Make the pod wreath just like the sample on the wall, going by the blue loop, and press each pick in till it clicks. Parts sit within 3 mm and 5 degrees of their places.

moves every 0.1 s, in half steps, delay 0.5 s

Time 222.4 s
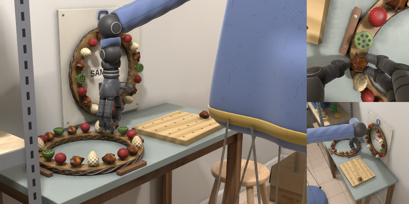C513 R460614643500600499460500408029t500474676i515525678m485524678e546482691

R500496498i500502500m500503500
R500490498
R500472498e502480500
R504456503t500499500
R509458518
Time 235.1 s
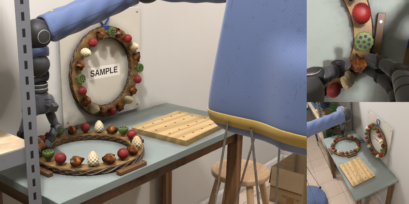C513 R408614584499600502433500426028t500474676i515524678m485525678e493487639

R500514500t500499500i500501500m500501500
Rt500498500i500502500m500502500
Rt500497500i500504500m500504500
R502498498t500497500
R502496498
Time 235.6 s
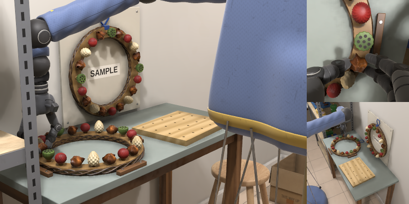C513 R408615584499600502433500426028t500474676i515525678m485525678e493488639

R502492498t500498500i500502500e498494498
R502472500e500478500
R506456503
R514458516
R526474526
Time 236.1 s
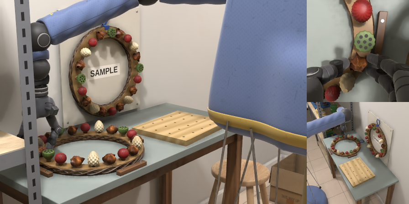C513 R408617584499600502433500426037t500470677i515529678m485529678e493489639

R524488526
R516500515
R506514503
R501520496
R501516496
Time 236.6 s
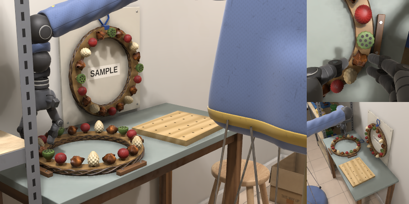C513 R410610586499600502433500426040t500468677i515530678m485530678e495484641

Rm500501500
hold
Ri500501502
R502504500t500496500i500505502m500506501
R502476500t500487500i500515502m500516500
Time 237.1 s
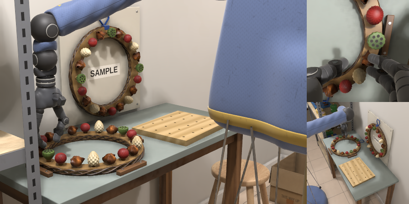C513 R413611589498600501433500426039t500468677i515530677m485530678e497484645

R504444499t500486500i500520502m500521500
R516412499i500513500m500513500e510424504
R538400500i500503499m500503500e522394512
R570402505i500498499e541406535
R598414510m500498500e558434558
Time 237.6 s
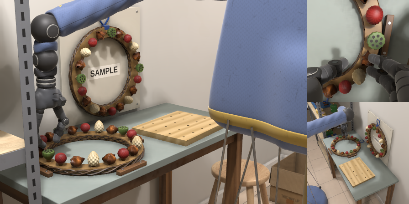C513 R413611589498600500433499426041t500467677i515531677m485531678e498484646

R615426514498500498500e568450570
R621432513m500499500e574454571
R624434512e576456567
R620436509499500496500e574454556
R608442507e569428535
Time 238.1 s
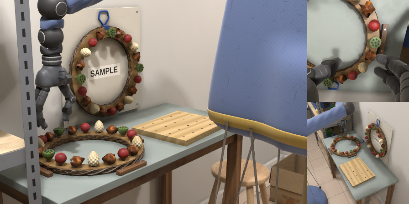C513 R421591590498600502433500426071t500454677i515547678m485547678e503465650

R594450505499500496500e561430524
R574460504499500496500e551454522
R554470503e539478522
R528484502
hold
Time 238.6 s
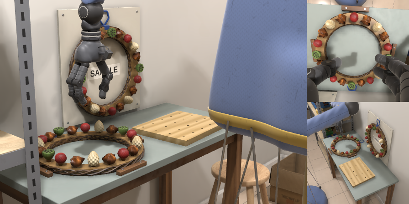C513 R452573594498600501433499426070t500454677i515546678m485546678e523451668

hold
hold
hold
hold
hold
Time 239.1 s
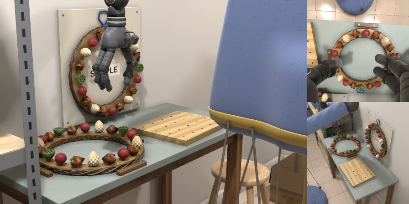C513 R469564596499600500433500426070t500453677i515546678m485546678e535440673

hold
hold
R501498496
hold
hold
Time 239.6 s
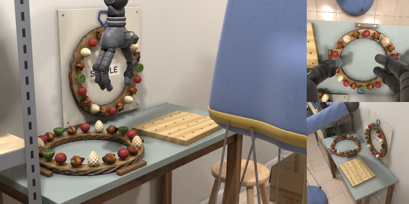C513 R469564596500600500433500426070t500453677i515546678m485546678e535440673

hold
hold
hold
hold
hold
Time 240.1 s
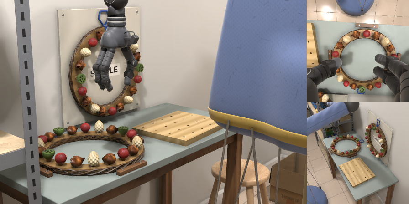C513 R469564595500600500433500426070t500453677i515546678m485546678e535440673

done
